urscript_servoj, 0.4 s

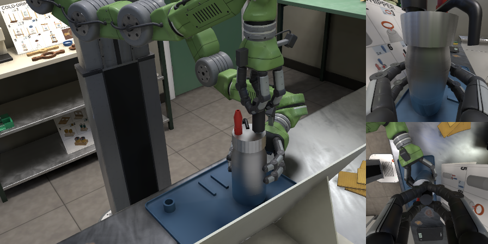R joints -25 68 13 36 113 156 135, 644 62 249, 0 0 -100, 100 4 0, 0, tips 20 -4 145, 18 6 145, -18 3 144, -18 -3 146. L joints 9 16 4 71 107 -87 30, 633 44 89, 44 -89 -14, -90 -44 0, 72, tips 19 45 146, 18 -43 146, -18 -43 147, -18 45 147. Torso joints 732. Base. Camera 1205 -391 638, -78 38 -50, 48 87 -9
servoj([-0.4320, 1.1786, 0.2218, 0.6254, 1.9694, 2.7247, 2.3645]) # right
rq_move(255) # right
set_thumb([0.020, -0.004, 0.145]) # right
set_index([0.018, 0.006, 0.145]) # right
set_middle([-0.018, 0.003, 0.144]) # right
set_ring([-0.018, -0.003, 0.146]) # right
servoj([0.1541, 0.2811, 0.0774, 1.2443, 1.8594, -1.5119, 0.5167]) # left
rq_move(109) # left
set_thumb([0.019, 0.045, 0.146]) # left
set_index([0.018, -0.043, 0.146]) # left
set_middle([-0.018, -0.043, 0.147]) # left
set_ring([-0.018, 0.045, 0.147]) # left
set_torso([0.732])
set_base([0.000, 0.000, 0.0000])

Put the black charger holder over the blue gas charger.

servoj([-0.4329, 1.2165, 0.1185, 0.7058, 1.9144, 2.7854, 2.7898]) # right
set_thumb([0.019, 0.003, 0.141]) # right
set_index([0.018, -0.007, 0.138]) # right
set_middle([-0.018, -0.008, 0.138]) # right
set_ring([-0.018, 0.011, 0.137]) # right
servoj([0.1536, 0.2792, 0.0782, 1.2464, 1.8580, -1.5096, 0.5164]) # left
rq_move(139) # left
set_thumb([0.019, 0.027, 0.144]) # left
set_index([0.018, -0.015, 0.141]) # left
set_middle([-0.018, -0.017, 0.142]) # left
set_ring([-0.018, 0.018, 0.143]) # left
set_base([0.000, 0.000, 0.0001])
